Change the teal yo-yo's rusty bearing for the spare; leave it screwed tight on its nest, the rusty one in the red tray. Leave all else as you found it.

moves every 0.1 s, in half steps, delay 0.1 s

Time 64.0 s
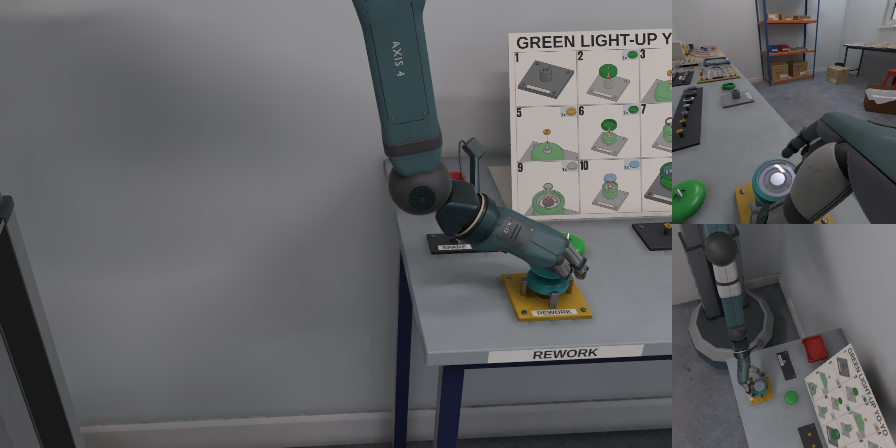C532 R568643448550570551571499430044t515506625i516587626m506544574e496522440

hold
hold
R500500500500500498500
hold
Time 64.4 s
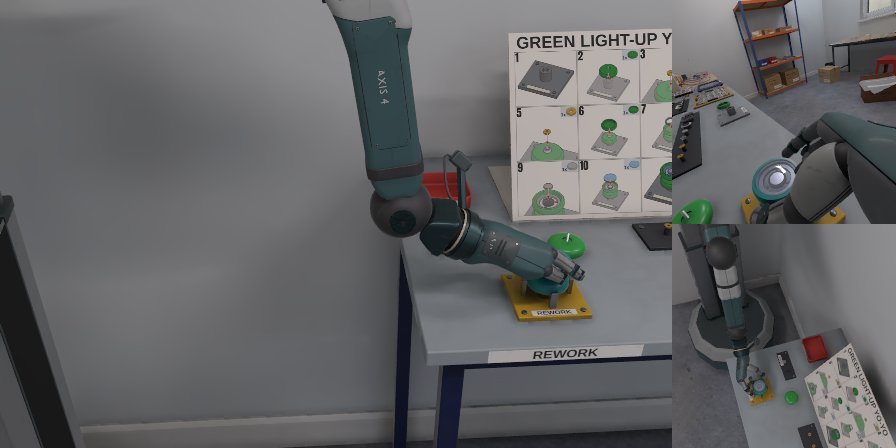C532 R568643448560559554567500426044t515506625i516587626m506544574e493529440

R500500500500500500500
Rt500503500i500497500
R502498500498498502500
R502498500496498503500t500503500i500496500
R500500500497498506500t500503500i500496500
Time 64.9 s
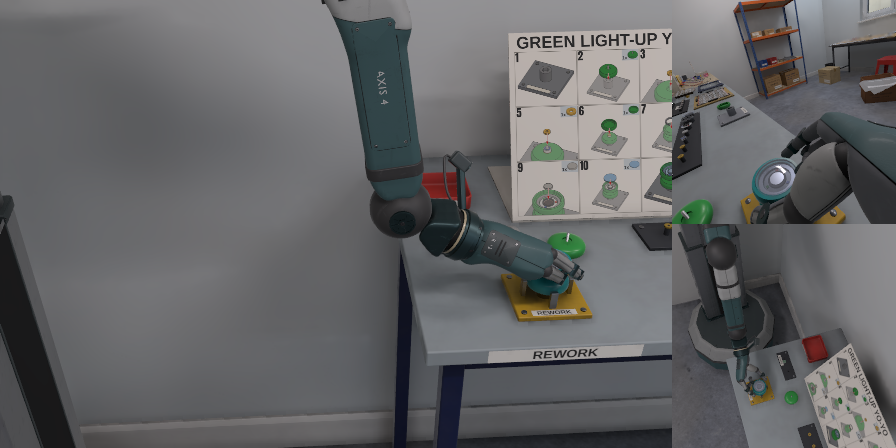C532 R568643448559560554568499426041t515509625i516585626m506544574e494528440

R500500500497498506500t500503500i500496500
R500498500496498503500t500503500i500496500
R500498500496498503500t500503500i500495500
R502500500498498504500t500499500i500495500
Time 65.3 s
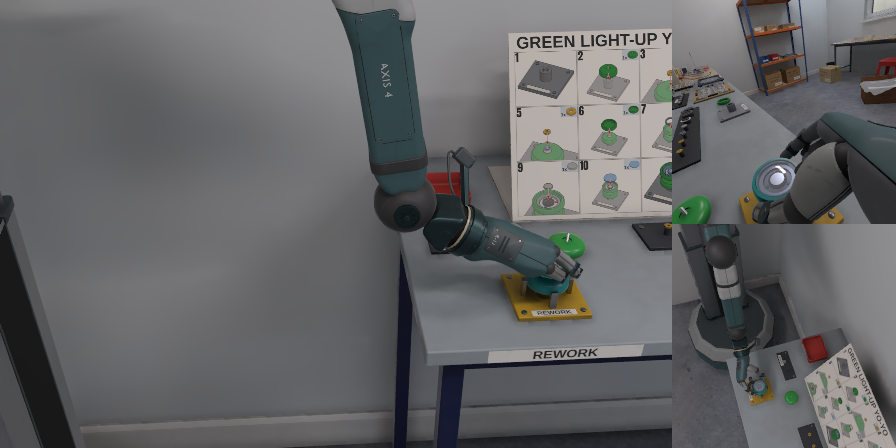C532 R568643448556564553569500427036t515511625i516580626m506544574e494527440

R502498500493494507500t500502500i500498500
R508494503467476526500t500508499i500494499m500500498
R511492505442454545500t501514498i501489498m500500497
R513490508432436546500i501489498m500500497
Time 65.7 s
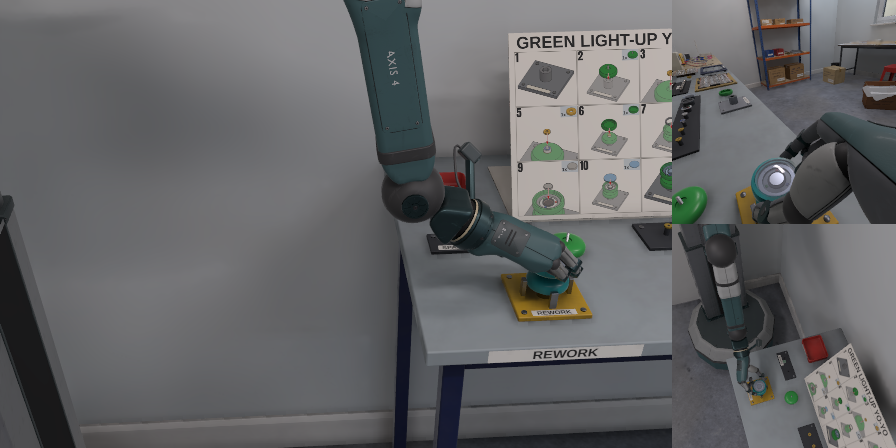C532 R568643448546574549574498433035t516511625i515578626m506544574e496522440

R511492509431424538500t500516498i501487498m500500497
R507494511431416524500m500500497
R504496513432410512500m500500497
R501498512434410500500t498514498m500500497
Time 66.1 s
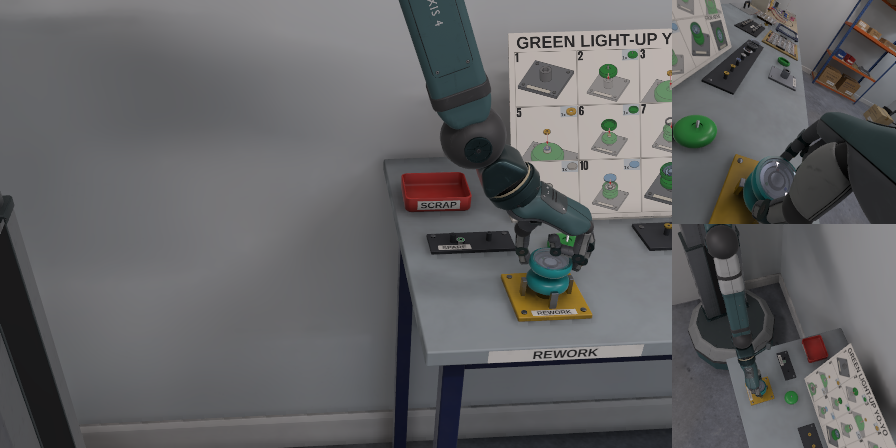C532 R569642449504599514598499482033t517512624i515577625m506544570e498513443

R497500512433410488500
R493504509433414474500m500500497
R489506509432420461500
R487510504432430447500m500500497
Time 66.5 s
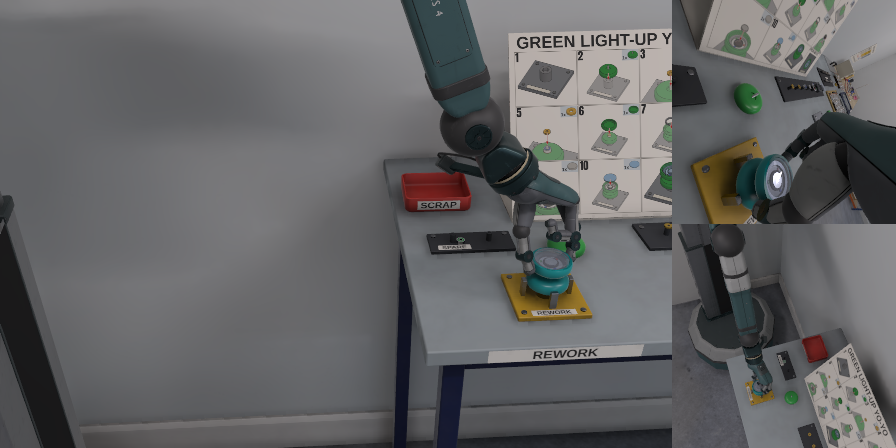C532 R568642450524590465584499554033t517512624i515578625m506544566e498514448

R487512504437444442500
R492506503461468459500
R498502500486490484500t497514499m500501499
hold
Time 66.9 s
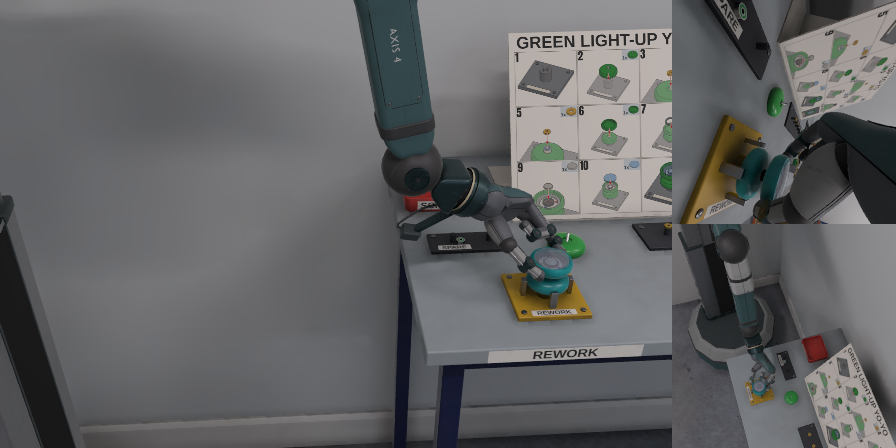C532 R568643450563560451562500579033t516513624i515578625m506544564e495523449

hold
Rt498510499i501489499
R502500498502502502500t499503500i500496500
Rt500499500i500501500
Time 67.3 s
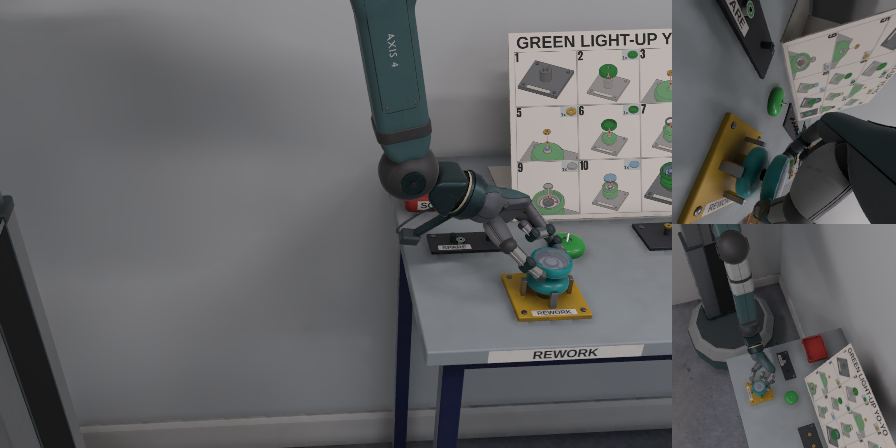C532 R568643450563560451561500579034t516513624i515578625m506545563e495523449

R502498498505504507500t500497500i500503500
R506496497523518525500t500495500i500505500
R510494497541534541500t499493500i500508500m500499505
R510492497551546545500t499496500i500506500m500500506
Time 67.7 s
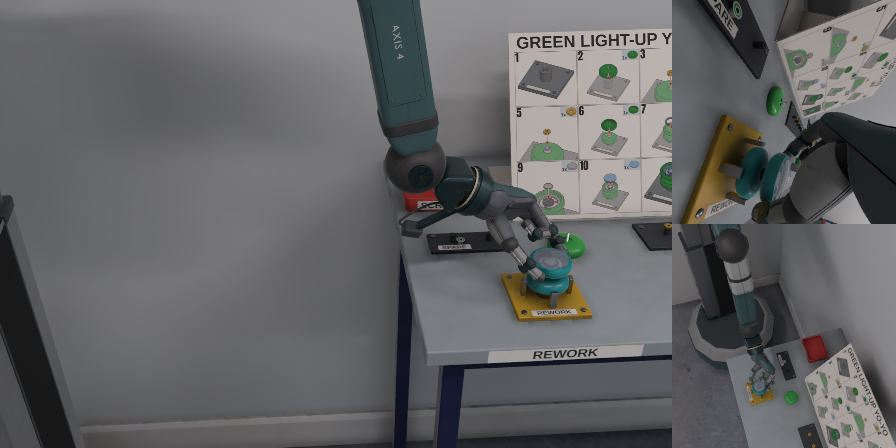C532 R568643449550573454569499573040t516509624i515583625m506545563e497517448

R509492495551554541500t499499500i500503500m500500506
R509492495552560533500m500500506
R507496495551564524500t500501500m500499505
R505498493550566516500
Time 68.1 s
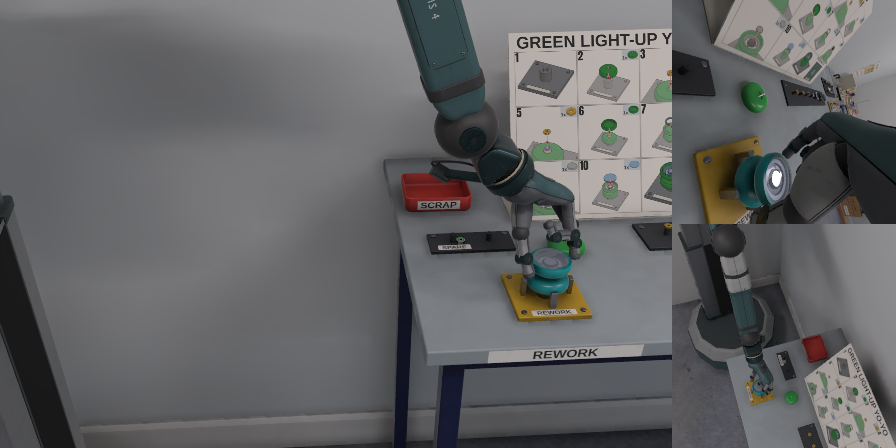C532 R569642449511596476593499537044t515506624i515587625m506544571e498512445

R503498490549568508500m500500502
R501500490550570500500
R497502490551570496500
R495502491550566488500
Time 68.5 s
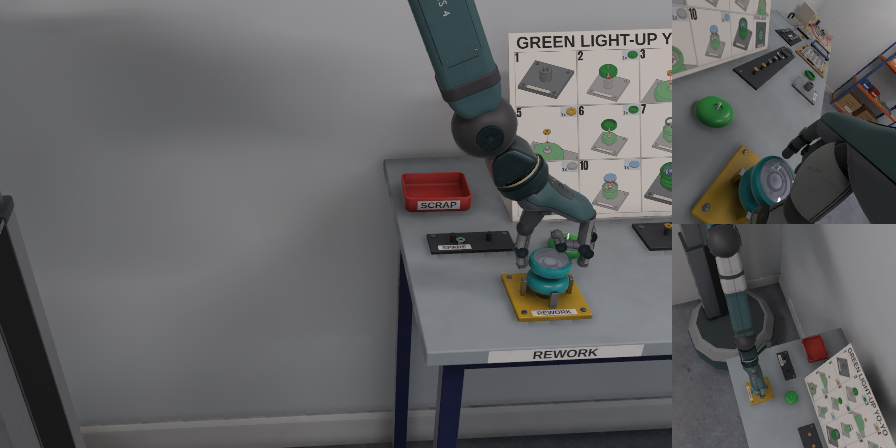C532 R569642449502599512599499486044t515507624i515587625m506544574e498513442

R493502493551562480500
R491504493552558472500
R491506493555554466500
R491510495554546458500
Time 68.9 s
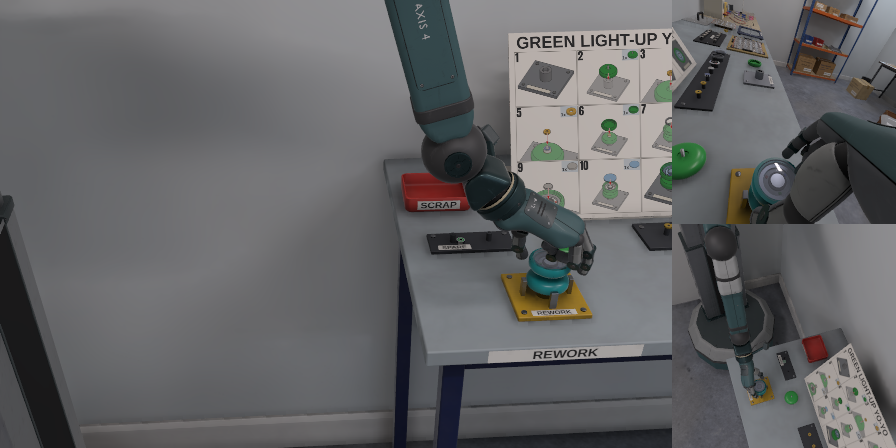C532 R568642449525588539585499447044t515507624i515587625m506544574e497515441

R491510495550536456500
R492506497532522470500
R496502498
hold
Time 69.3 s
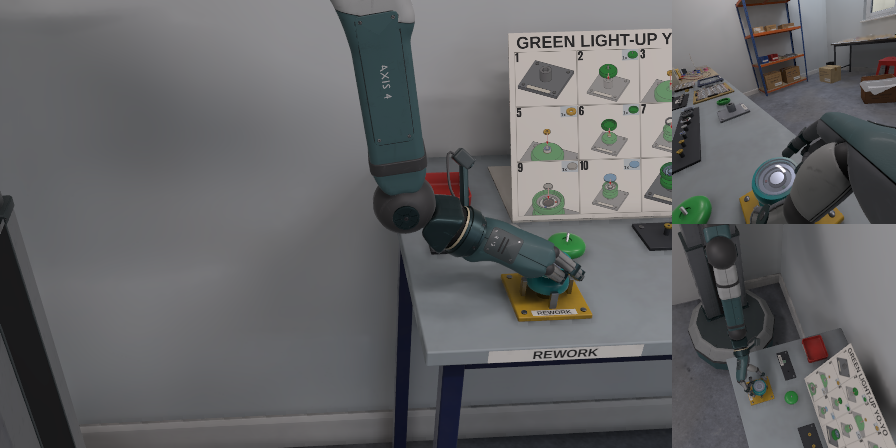C532 R568643448559561554567500426044t515507624i515587625m506544574e494528440

hold
Rt500504500i500495500
R500500500498498502500
R500500502496498503500t500504500
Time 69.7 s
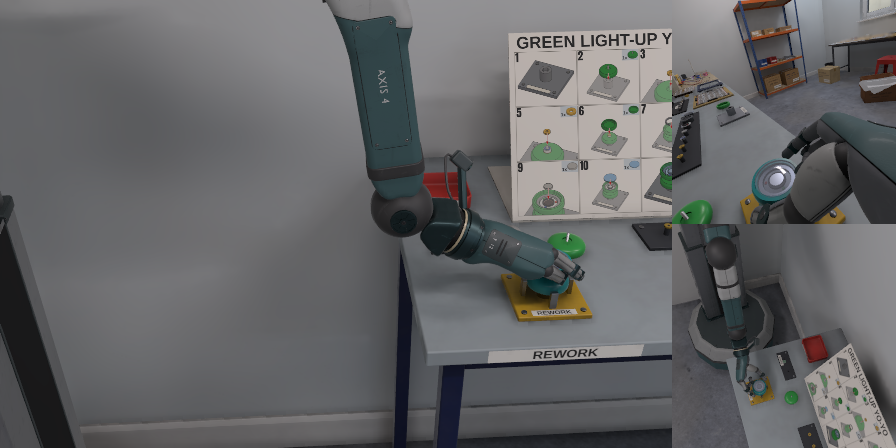C532 R568643448559560554567500426040t515509624i515583625m506544574e494529440

R500498500496498503500t500504500i500495500
R500498500496498503500t500504500i500495500
R500500500498498504500t500499500i500495500
R502500500498498504500t500501500i500498500
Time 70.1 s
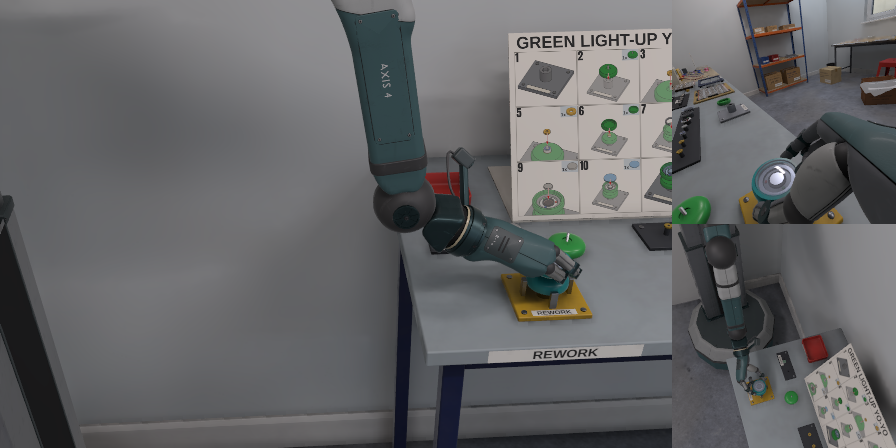C532 R568643448557563553568500427035t515511624i515580626m506544574e494527440

R502498502491494509500t500507499i501494499m500500499
R507494505466476528500t500513499i501489499m500500497
R511492505442454545500t500514499i501488498
R513490508432436546500t500514499i501486498m500500497
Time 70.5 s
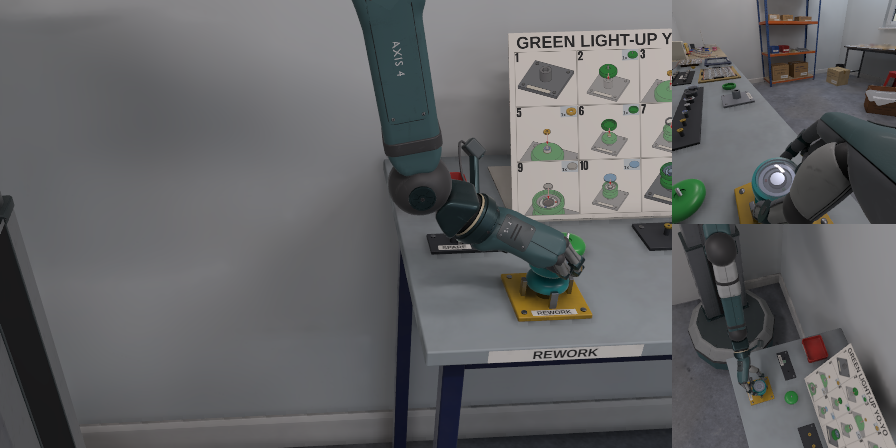C532 R568643448533584543581498441034t516512624i515578625m506544572e497518441

R511492509431424538500t500515498m500500497
R507496511431416524500m500500497
R505498511432412512500m500500497
R501498512434410498500
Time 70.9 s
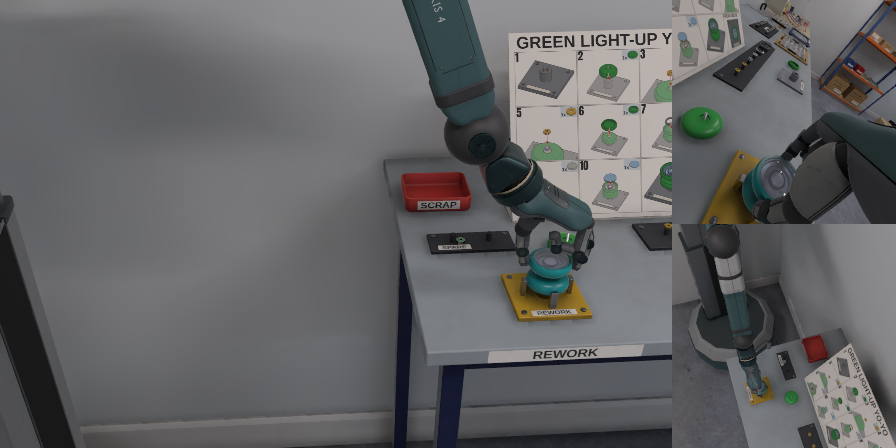C532 R569642449502600508600499491033t517513624i515578625m506544569e498513443

R497500512433410488500m500500497
R493504509433416474500
R489506509432422461500t497514498m500500497
R487510506432432447500
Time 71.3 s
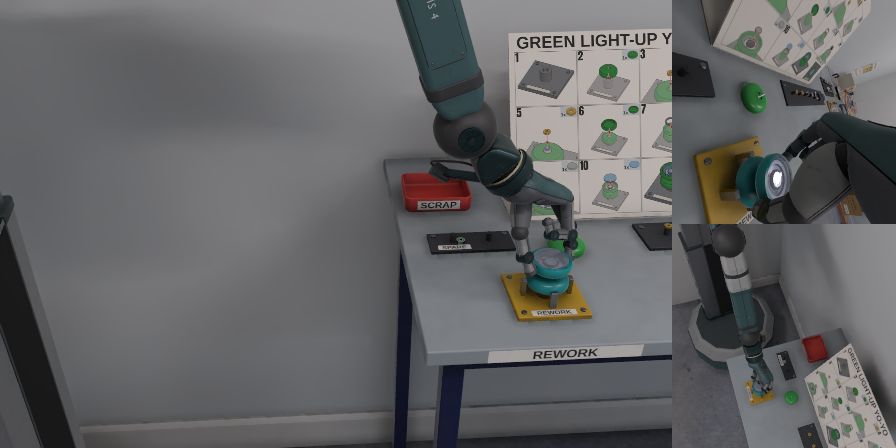C532 R568642450524590465584499554033t517513624i515578625m506544565e498513447

R487512504437446442500
R492506503461470461500t498514499m500501498
R498502500486490484500
hold
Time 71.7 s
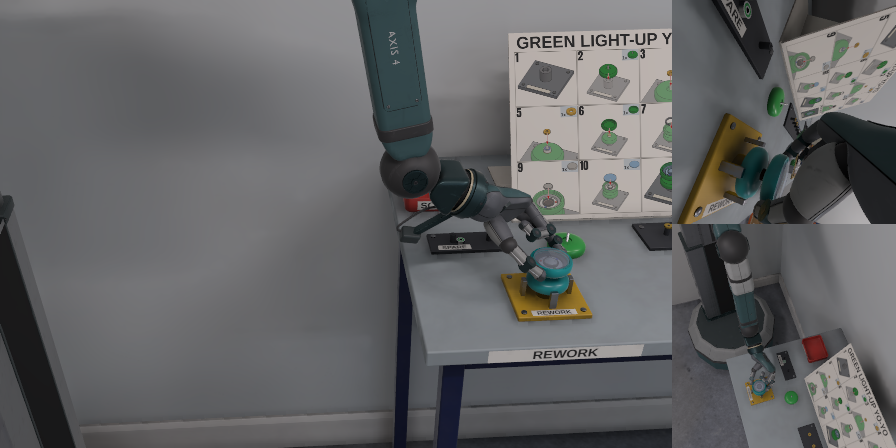C532 R568643450563560451561501579033t516513624i515578625m506545563e495522449

hold
Rt499510499i501489499
R502500500502502502500t499503500i500496500
R502498500504502502500t500499500i500501500
R502498498507504505500t500497500i500503500
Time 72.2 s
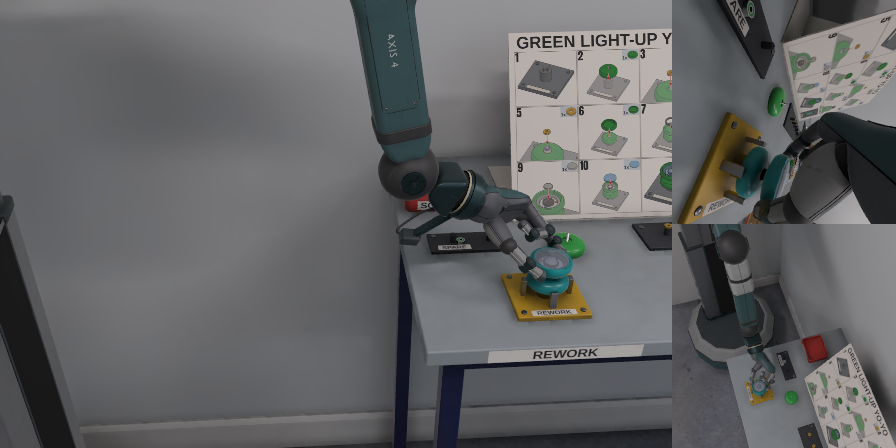C532 R568643450562561451562501579035t516512624i515579625m506545562e495523449

R506496497523518525500t500495500i500505500
R508494497541534543500t499494500i500508500m500499505
R511492495551546545500t499497500i500506500m500498507
R509492495551554541500i500503500m500498508
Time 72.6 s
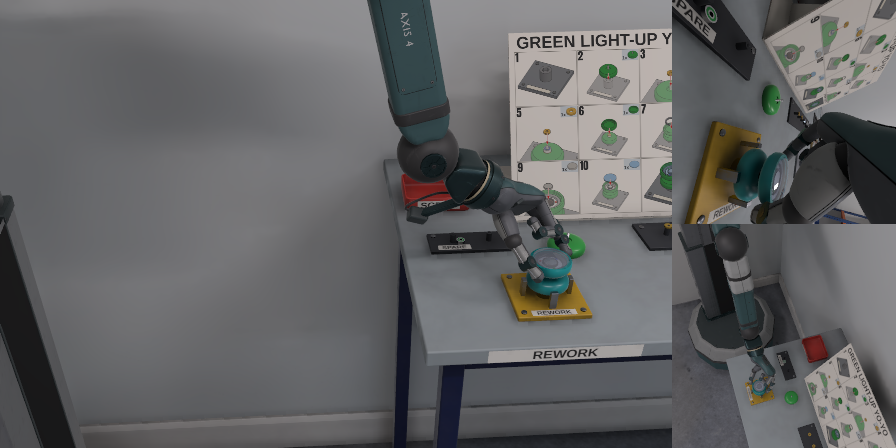C532 R568643450544578455572499570042t516508625i515584625m506544563e497517448

R509492495550560532500m500500506
R507494495551564524500m500501505
R505498493550568516500
R503500490549570508500
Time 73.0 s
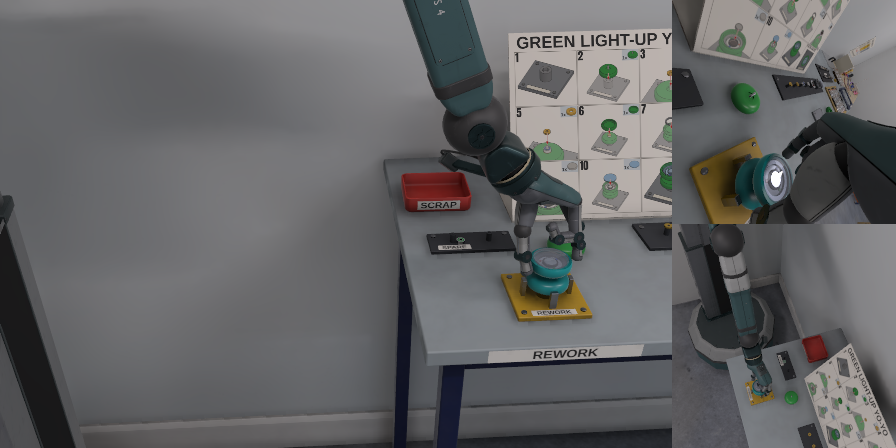C532 R569642449507598480595500532044t515506624i515587625m506543572e498512445

R499500490550570500500
R497502492551568494500
R497502492550566488500
R495502491551562482500
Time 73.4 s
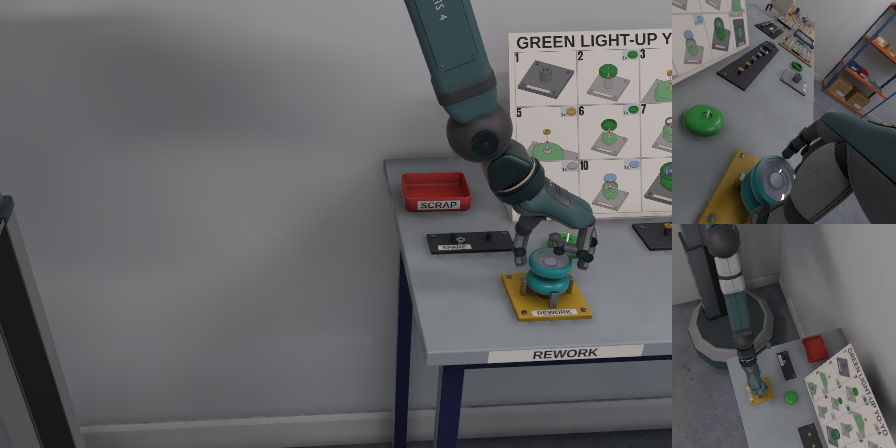C532 R569642449504599516598499479044t515506624i515587625m506544574e498512442

R491504493554558474500
R489506493555554464500
R491510495554546456500
R491510495550536456500
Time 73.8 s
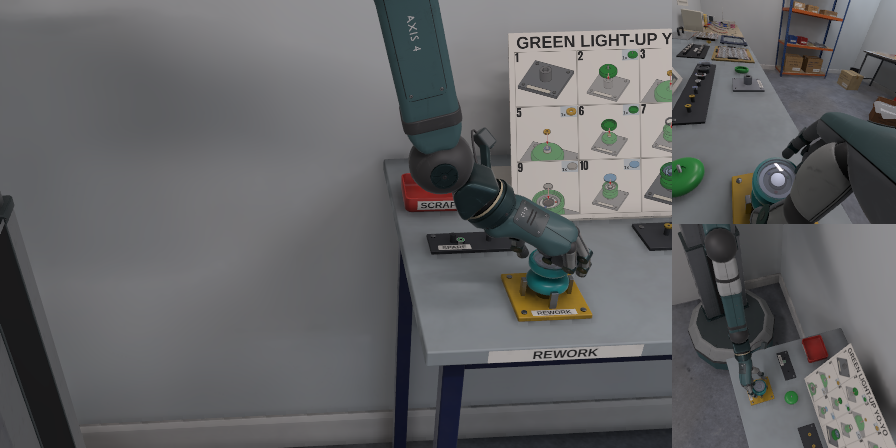C532 R568642448541578547576499435044t515507624i515587625m506544574e496522440

R492506497532520470500
R496502498
hold
R500500500500500500500
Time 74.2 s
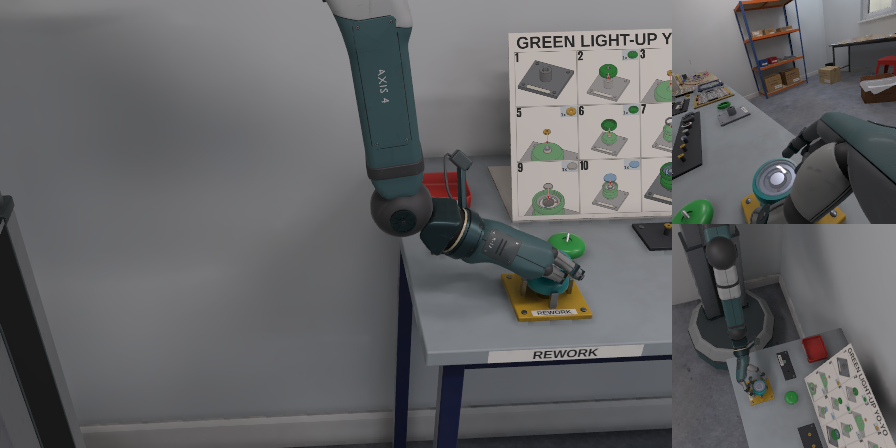C532 R568643448559560554567500426044t515507624i515587625m506544574e494529440

R500500500t500504500i500495500
hold
R500500500498500504500t500504500i500495500
R500500500498498504500t500504500i500495500
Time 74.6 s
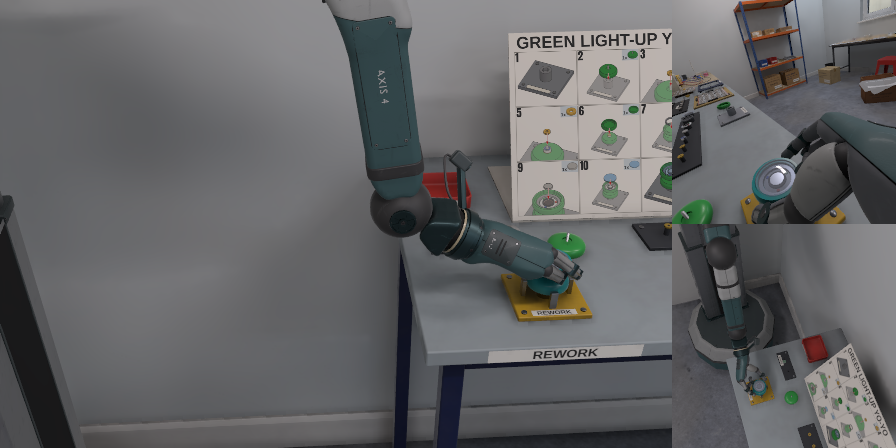C532 R568643448559560554567500426039t515510624i515583625m506544574e494529440

R500498500496498503500i500495500
R500498500496498503500t500499500i500495500
R502498500498498504500t500502500i500497500
R502500500498498504500t501508499i501493499m500500498
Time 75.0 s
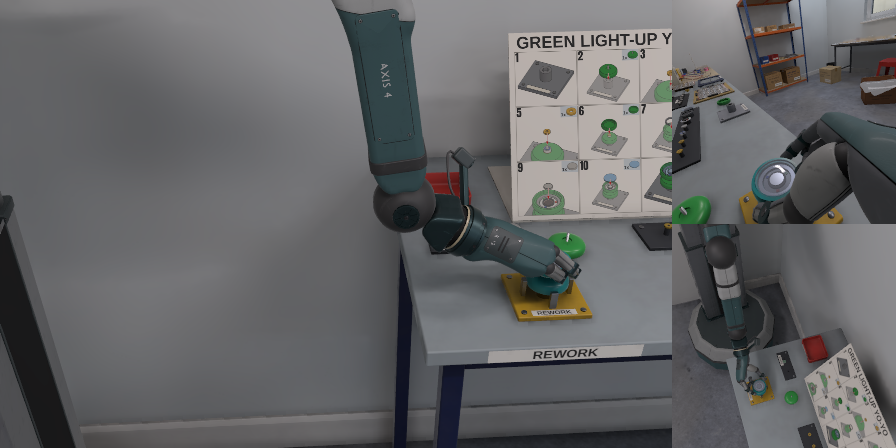C532 R568643448556563553568500427036t515510624i515579626m506544574e494527440

R502498502491494507500t501514499i501489499m500500497
R507494505466476528500i502488499m500500497
R511492505442454547500t500515499i501486498m500500497
R511490507432436546500m500500497
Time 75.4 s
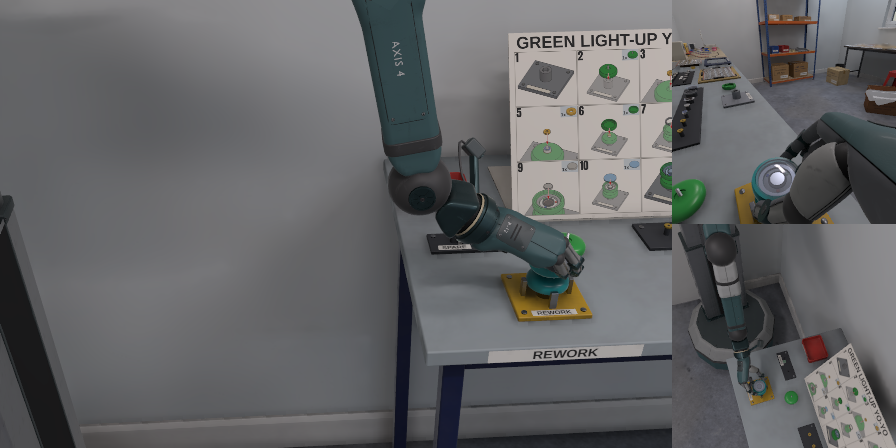C532 R568643448540579546577499437034t516512624i515578626m506544571e496522440

R511492509431424536500m500500497
R509496511431416524500i502486498m500500497
R505498511432412512500
R499498512434410498500m500500497
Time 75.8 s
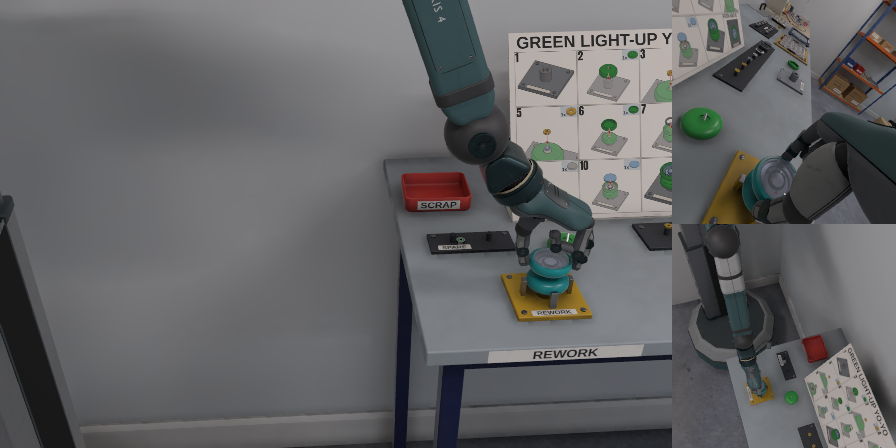C532 R569642449502600508600499491034t516512625i515577625m506544567e498513443

R497500512433410488500
R493504509433416474500m500500497
R489506509432422461500
R487510506432432447500
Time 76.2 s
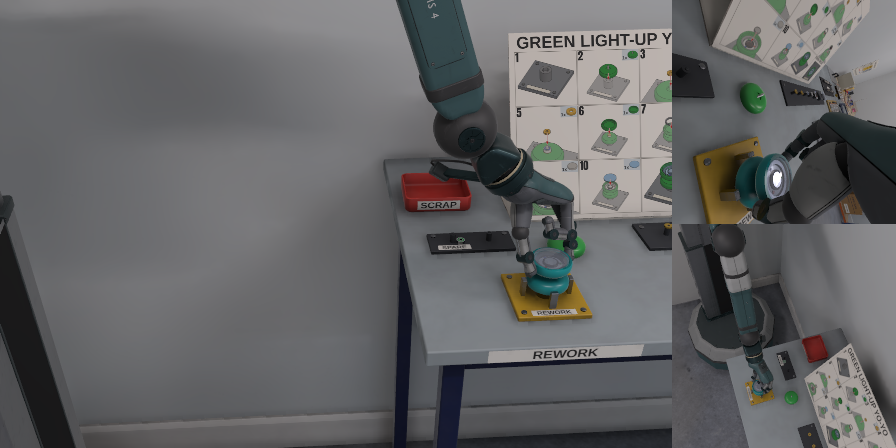C532 R568642450530587461580499560033t517512625i516578625m506544564e498514448

R487512504437444442500
R490508503461468459500
R496502500486490484500
hold
